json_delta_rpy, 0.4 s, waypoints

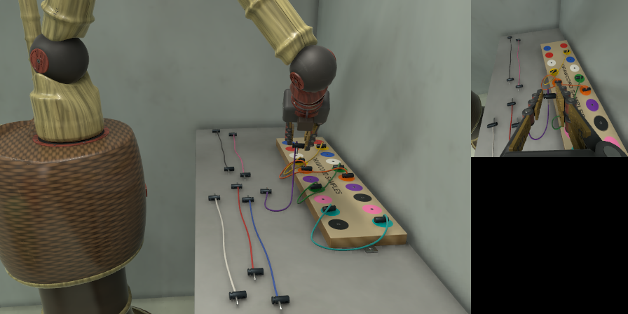R 539 -264 153, 31 62 -72, 89 -45 -1, 28. Base. Camera 56 -1056 475, 35 86 -37, 93 -37 0

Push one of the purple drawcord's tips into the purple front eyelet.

{"arm": {"position": {"x": 60.0, "y": 30.0, "z": -68.4}, "rotation": {"roll": 5.0, "pitch": -2.4, "yaw": -0.4}, "grip": 0.20}}
